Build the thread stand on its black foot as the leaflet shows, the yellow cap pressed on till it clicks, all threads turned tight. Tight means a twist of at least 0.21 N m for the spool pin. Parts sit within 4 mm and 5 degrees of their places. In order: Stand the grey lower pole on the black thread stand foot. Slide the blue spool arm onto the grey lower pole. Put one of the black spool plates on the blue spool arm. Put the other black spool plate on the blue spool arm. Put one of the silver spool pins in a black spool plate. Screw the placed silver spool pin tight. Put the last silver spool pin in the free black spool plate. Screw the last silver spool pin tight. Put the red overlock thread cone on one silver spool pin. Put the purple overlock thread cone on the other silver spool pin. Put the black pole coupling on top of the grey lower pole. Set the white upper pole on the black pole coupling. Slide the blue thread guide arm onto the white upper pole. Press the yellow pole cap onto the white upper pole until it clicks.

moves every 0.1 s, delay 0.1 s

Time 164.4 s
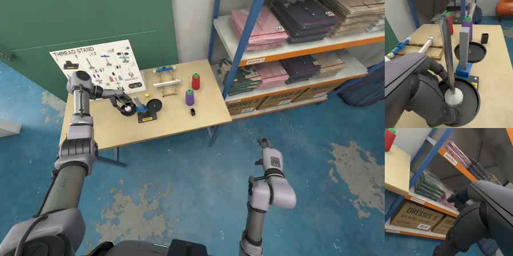C566 R580661284513590541519457589096t515488623i526605624m505606625r489540566l473538559e547655171 L405663349532588465433495426024t515481624i523427626m505457570r489460562l473462556e399619274 E509567

L497499496500467500500m500500502
L498499495499458499500m500500501l500500501
L499500494499454499500
L501501494500452499500
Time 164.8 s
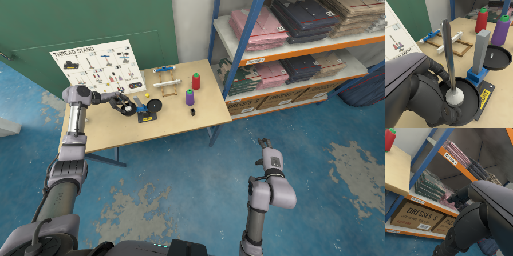C567 R580661284513590541519458589096t515488623i526605624m505606625r489540566l473538559e547655171 L404662349543589482474493404024t515481624i523427626m505457574r489460566l473462559e388628254 E509567

L503500494500451499500
L503500495500450499500
L503500496500448499500
L504500496500447500500
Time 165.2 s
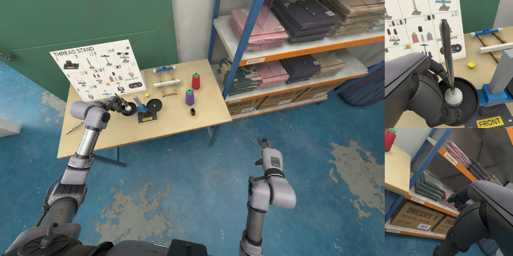C567 R580661284513590541519458589096t515488623i526605624m505606625r489540566l473538559e547655171 L405662347545588515546492411024t515481624i523427626m505457574r489460566l473462559e389638238 E509567

L505500497499446501500
L506501498498447500500
L507500500498447500500
L507501500498450501500
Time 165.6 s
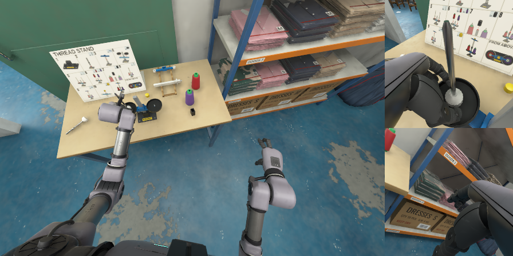C567 R580661284513590541519457589096t515488623i526605624m505606625r489540566l473538559e547655171 L406662346522588543595490472024t515481624i523427626m505457574r489460566l473462559e419651243 E509567

L507501501498455501500
L505502501498463501500t500497500i500503500
L503501501498473501500t500495500i499505500
L502501501499483501500
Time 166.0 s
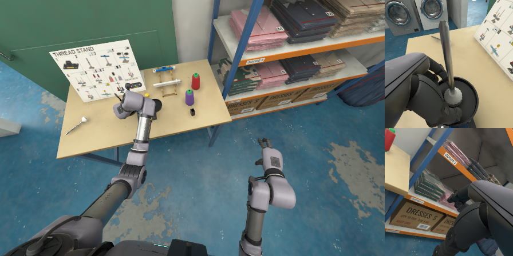C567 R580661284513590541519457589096t515488623i526605624m505606625r489540566l473538559e547655171 L407663347491589546592490537023t515480624i523428626m505457574r489460566l473462559e438647258 E509567

L501500500499493500500t500496500i499505500
L500500499499503500500t500501500i500501500
L499500499500514500500t501491498i499509497m500500499r500500499l500500499
L497501499501526500500t501486497i499514496m500500497r500500497l500500497
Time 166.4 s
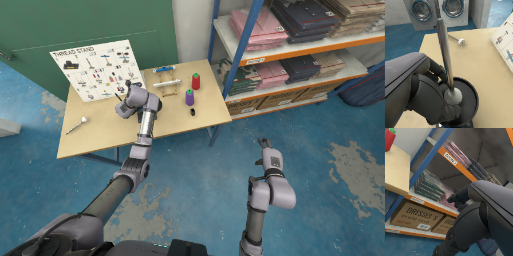C566 R580661284513590541519457589096t515488623i526605624m505606625r489540566l473538559e547655171 L407663347485589543587491549017t515476624i522432626m505457574r489460566l473462559e440644262 E509567

L495501499501538500500t501488497
L495500499501545500500t501486497i499514496m500500497r500500497l500500498
L495500500501546500500t502484496i499516495m500500497r500500497l500500498
L495500502501547500500t502482495i499518494m500500497l500500498
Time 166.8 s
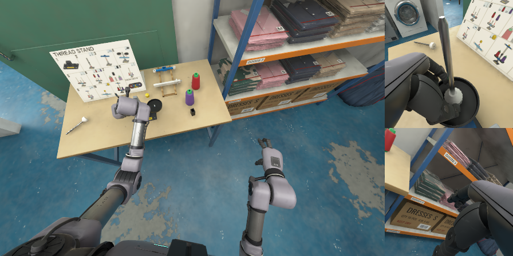C567 R580661284513590541519458589096t515488623i526605624m505606625r489540566l473538559e547655171 L406663347509589546600491499014t515474624i522434625m505457571r489460562l473462557e429651249 E509567

L495500502501548500500m500500497r500500497l500500498
L496500503502548500500t502480494i498521493m500500497l500499498
L496500503502547500500m500500497r500499497l500499498
L497499504501547499500t502481495i499520494m500500497l500499498
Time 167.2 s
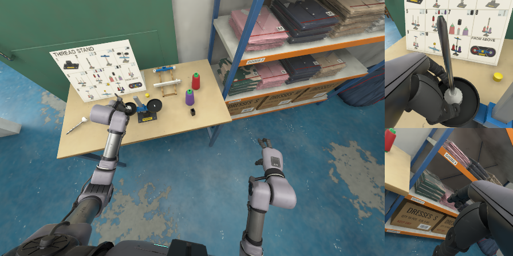C567 R580661284512590541519458589096t515488623i526605624m505606625r489540566l473538559e547655171 L405663347536588530574492433013t515473624i522434625m505457567r489460559l473462554e402647238 E509567

L498500505500547499500t502483495i499518494m500499498l500499498
L498500506501547499500t502485496i499516495m500499498r500499499
L499500506501547500500t502488497i499513496m500499499l500499499
L500499505501546500500t502489498i499511497m500499499r500498499
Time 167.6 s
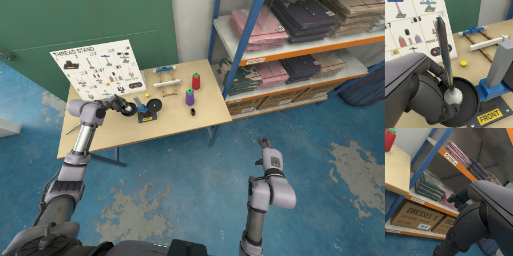C567 R580661284513590541519457589096t515488623i526605624m505606625r489540566l473538559e547655171 L405663348547588499512493401014t514474624i522434625m505456563r488459557l472460551e385633243 E509567

L501499506501546499500t501490498i499510497
L501499505501543499500t501491498i499509497
L502498504501535500500
L502499501500523500500t500495499i500505499
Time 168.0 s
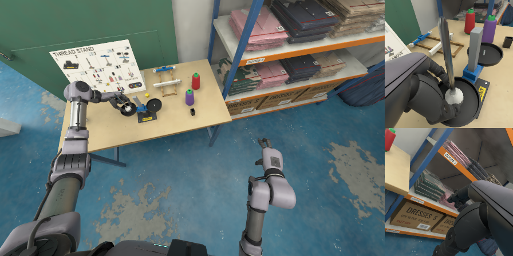C567 R580661284513590541519457588096t515488623i526605624m505606625r489540566l473538559e547655171 L405663349537588471447495415015t515474624i522434625m505455563r488457556l472460551e394624266 E509567

L501499500500511500500t499500500i500501500
Lt500501500i500500501
Lt500501500i500500499
Lt500501500i500500499
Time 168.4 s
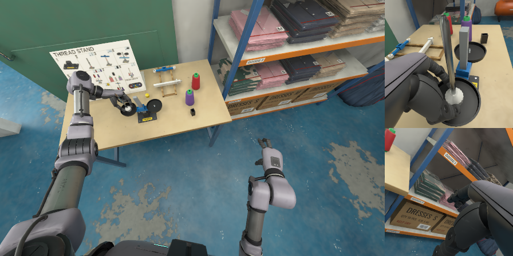C567 R580661284513590541519457589096t515488623i526605624m505606625r489540566l473538559e547655171 L405663349531589465431496428017t515475624i522432626m505455563r488457556l472460551e399618275 E509567

Lt500501500i500499500
Lt500505500i500496500
Lt500505500i500495500m500501505r500502504l500502504
Lm500502507r500501505l500501504
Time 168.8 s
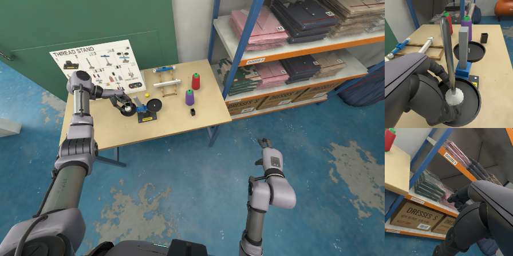C567 R580661284513590541519457589096t515488623i526605624m505606625r489540566l473538559e547655171 L405663349530588465431495428021t515479624i523430625m505455563r488457556l472460551e399618275 E509567

L500500499499497500500t500501500m500502507r500501505l500501505
L499499499499490500500m500500506r500501506l500501504
L498499498499481501500m500500504l500501504
L497499496499470500500m500500503r500501503
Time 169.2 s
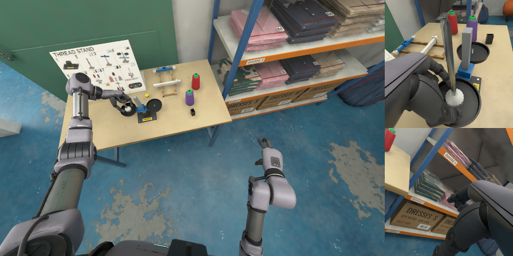C566 R580661284513590541519457589096t515488623i526605624m505606625r489540566l473538559e547655171 L405663349534588467439494421024t515481624i523427625m505457572r489459564l473462557e398621272 E509567

L498499495499461500500r500500502
L499500494500456500500r500500501
L500500494500451499500
L502500494500451499500
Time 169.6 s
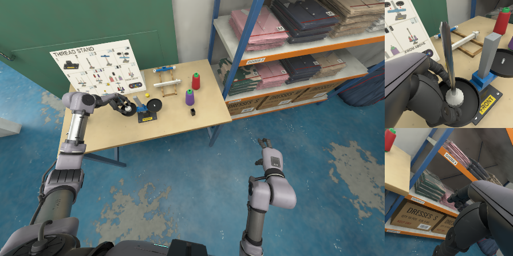C567 R580661284513590541519458589096t515488623i526605624m505606625r489540566l473538559e547655171 L404662348546588491495492400024t515481624i523427625m505457574r489460566l473462559e386630250 E509567

L503500495500451499500
L504500496500449500500
L504500496500447500500
L505500497499448500500
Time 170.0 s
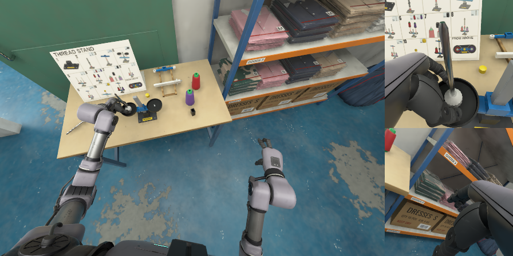C567 R580661284513590541519458589096t515488623i526605624m505606625r489540566l473538559e547655171 L405662347540588525566491425024t515481624i523427625m505457574r489460566l473462559e393642237 E509567

L505501498498447501500
L506501499498447501500
L507501499498449501500
L507501500498453501500
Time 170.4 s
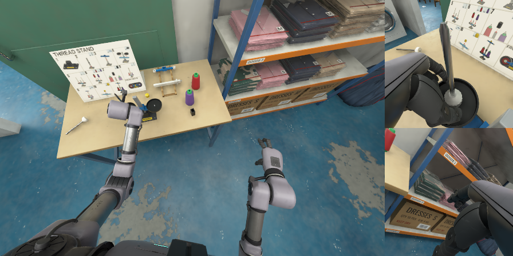C567 R580661284513590541519457589096t515488623i526605624m505606625r489540566l473538559e547655171 L406662346512588546599490494024t515481624i523427625m505457574r489460566l473462559e424651246 E509567

L506501502498459501500t500498500i500502500
L504501502498469501500t500495500i500504500
L503501501498480501500i500504500
L501501500499490500500t500496500i500504500
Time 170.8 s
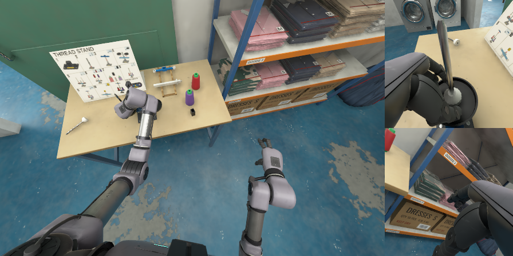C566 R580661284513590541519457588096t515488623i526605624m505606625r489540566l473538559e547655171 L407663347486589544588491547019t515477624i523429626m505457574r489460566l473462559e440645260 E509567

L500500500499500500500t500501500i500501500
L499500499500512500500t500492498i499509498m500500499r500500499l500500499
L498501499500522500500t502479494i499520493m500500497r500500497l500500498
L496501498500533500500t503468488i497530487l500500497
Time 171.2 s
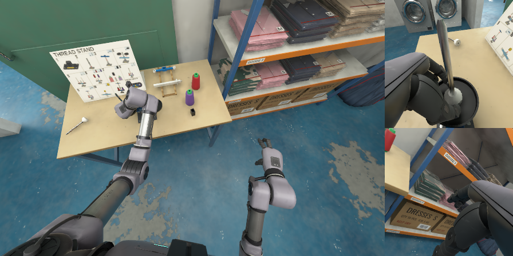C566 R580661284513590541519457589096t515488623i526605624m505606625r489540566l473538559e547655171 L407663347489589544591491540015t515474624i522432625m505457573r489460565l473462559e440645260 E509567

L495500499501543500500m500500497r500500497
L494500500501547500500i498530487m500500497r500500497l500500498
L494500500501547500500t506473490m500500497l500500498
L494500502502548500500t507475491i498527489m500500497r500500497l500500498
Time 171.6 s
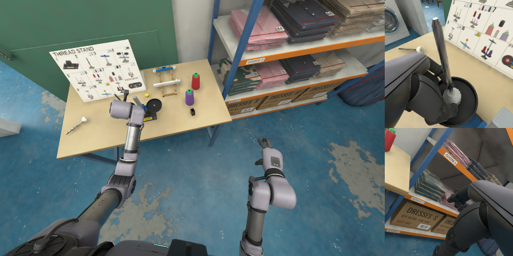C567 R580661284513590541519458589096t515488623i526605624m505606625r489540566l473538559e547655171 L406663347518589543597491478012t512472623i522433625m505457569r489460561l473462556e426651247 E509567

L495500503502548500500t507477493i498524491m500500497l500499498
L495499503501548500500t506480494i498521493m500500497r500499497l500499498
L496499504501547499500t504483495i498519494m500500497l500499498
L497500505501548499500t503485496i498517495m500499498r500499498l500499498
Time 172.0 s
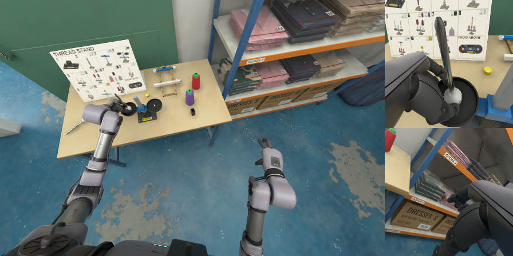C567 R580661284512590541519458589096t515488623i526605624m505606625r489540566l473538559e547655171 L405663347542588521558492419013t515472624i522433625m505457565r488459558l473461553e398644238 E509567

L498500505501547499500t503487497i499515496m500499498r500499499
L498500505501547499500t503487497i499514496m500499499r500499499l500499499
L499499506501546500500m500499499r500499499
L500499506501547500500
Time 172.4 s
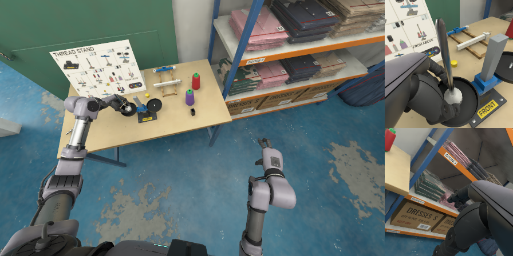C567 R580661284513590541519457589096t515488623i526605624m505606625r489540566l473538559e547655171 L405663348546588489492493401015t516474624i522433625m505456563r488458556l472460551e385632246 E509567

L501499505501545499500
L502498504501536499500
L502498502500527500500t500490497i499510497
L501499500500514501500t500497499i500503499
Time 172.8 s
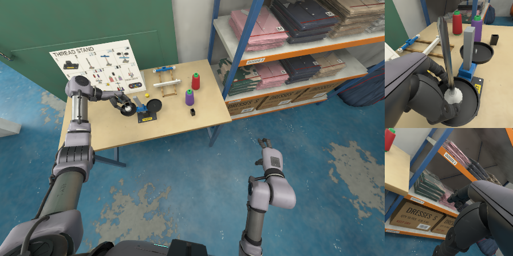C566 R580661284513590541519457588096t515488623i526605624m505606625r489540566l473538559e547655171 L405663349534588467437495422015t516474624i522433625m505455563r488457556l472460551e396623269 E509567

L500499500t500501500i500501500
L499499500499501500500i500499500
L500500500t500501500
Lt500501500
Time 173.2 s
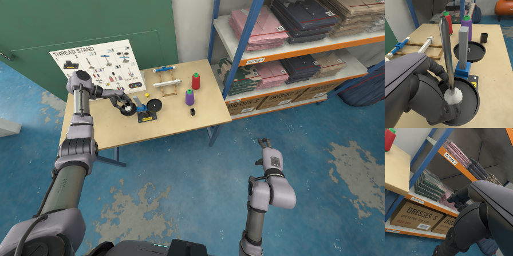C567 R580661284513590541519457589096t515488623i526605624m505606625r489540566l473538559e547655171 L405663349531588464431494428018t516475624i522430626m505455563r488457556l472460551e399618275 E509567

L500500500t500504500i500498500
Lt500506500i500495500m500501504r500501503l500501503
Lt500504500m500501506r500502506l501502505
L500500500500499500500i500498500m500500506r500502508l501502506
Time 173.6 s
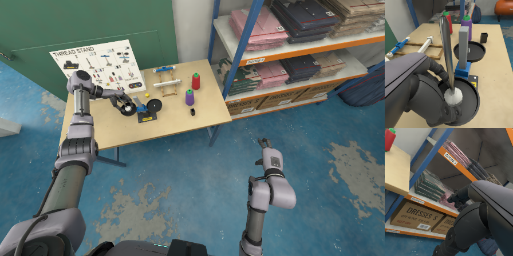C567 R580661284513590541519457589096t515488623i526605624m505606625r489540566l473538559e547655171 L405663349530588464431494428023t516480624i523427626m505456565r488458557l472461553e400618275 E509567

L499499499501493500500t499500500m500500506
L498499499501485500500m500501505r500501504l500501503
L497499497500474500500m500501504
L498499496499465500500m500500502
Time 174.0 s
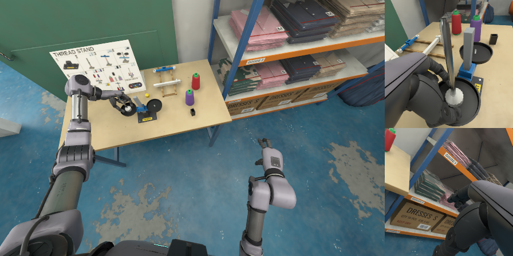C567 R580661284513590541519457589096t515488623i526605624m505606625r489540566l473538559e547655171 L405663349535589470443494418024t515480624i523426626m505457573r489460565l473463558e396622270 E509567

L499500494499457499500l500500501
L500500494499453499500
L501500494500451499500
L503500495500450499500
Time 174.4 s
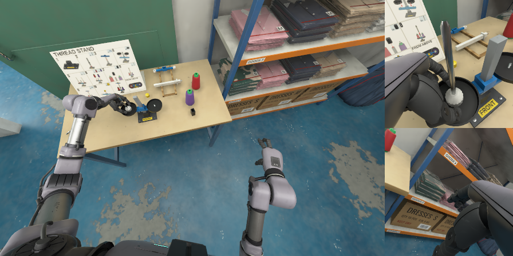C567 R580661284513590541519458589096t515488623i526605624m505606625r489540566l473538559e547655171 L404662348547588496506492400024t515480624i523426626m505456574r489460566l473463559e385631247 E509567

L504500495500449499500
L504500495500448500500
L504500496500447500500
L505500498499446500500
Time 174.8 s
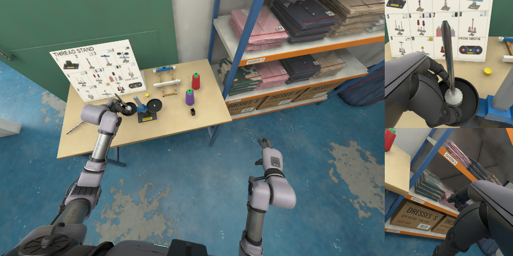C567 R580661284513590541519458589096t515488623i526605624m505606625r489540566l473538559e547655171 L405662347537588530574492433024t515480624i523426626m505456574r489460566l473463560e396644237 E509567

L506501499498447500500
L507501499498447501500
L507501500498450501500
L507502501498458500500i500501500
